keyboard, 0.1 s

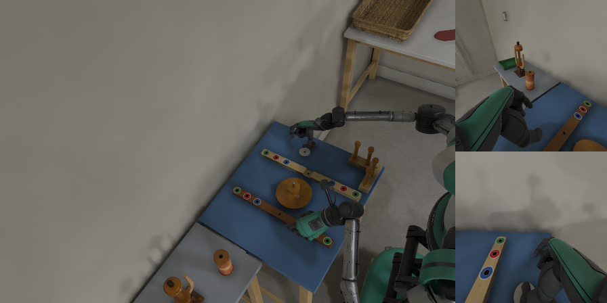R 106 1361 1023, -44 83 -35, -61 1 79, 37, tips 15 11 112, 15 82 113, 6 44 74, -10 41 66, -22 39 60. L 54 1212 583, -32 81 49, 84 0 55, 28, tips 15 -17 124, 15 -77 126, 6 -43 74, -10 -40 66, -22 -39 60. Base. Camera 1401, -12 80 59, 99 15 0

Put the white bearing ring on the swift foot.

R> d2 s2 q1 x1 L> x1
